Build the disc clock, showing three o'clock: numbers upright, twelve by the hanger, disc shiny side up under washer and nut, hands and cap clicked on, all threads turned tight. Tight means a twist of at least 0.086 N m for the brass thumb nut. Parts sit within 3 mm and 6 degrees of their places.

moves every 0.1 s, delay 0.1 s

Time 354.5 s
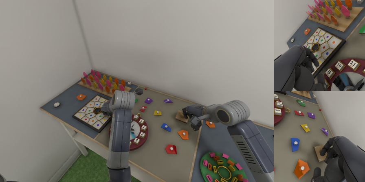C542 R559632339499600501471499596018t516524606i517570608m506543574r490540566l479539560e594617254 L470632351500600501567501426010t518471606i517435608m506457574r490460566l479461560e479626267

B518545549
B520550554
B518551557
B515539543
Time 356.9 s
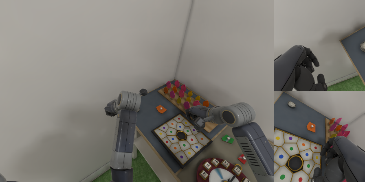C542 R566632338500600500471500596018t516524606i517570608m506543574r490540566l479539560e601619250 L477633350500600500567500426010t518471606i517435608m506457574r490460566l479461560e487626265

Ri499500501
Rt501496507i498506509
Rt502485516i497518516
Rt502473517i499529515
Rt498470509i500524507
Rt498480502
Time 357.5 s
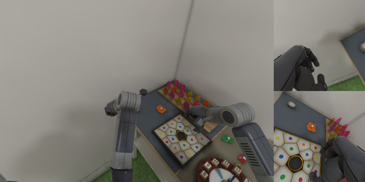C542 R566632338500600500471500596042t518509622i514590624m506543574r490540566l479539560e601619250 L477633350500600500567500426010t518471606i517435608m506457574r490460566l479461560e487626265

Rt498491499i501506498
Rt499496499
Ri500503499
hold
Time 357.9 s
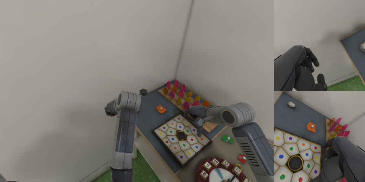C542 R566632338500600500471500596070t516489623i515604624m506543574r490540566l479539560e601619250 L477633350500600500567500426010t518471606i517435608m506457574r490460566l479461560e487626265

Rt500502500i500496501
R500498500t500510501i500483502
R501496501t500513501i500482501
R506494503500499499500t500515501i500486501
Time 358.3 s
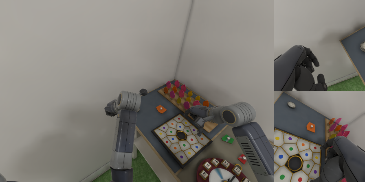C542 R566632338500600500471500596060t516494624i515595625m506543574r490540566l479539560e601619250 L477633350500600500567500426010t518471606i517435608m506457574r490460566l479461560e487626265

R511493506501498497500t500513500i500488500
R517494510502498496500t500513500i500487500
R521496513502498496500t500513500i500489500
R524498515501497495500t500512500i500495500
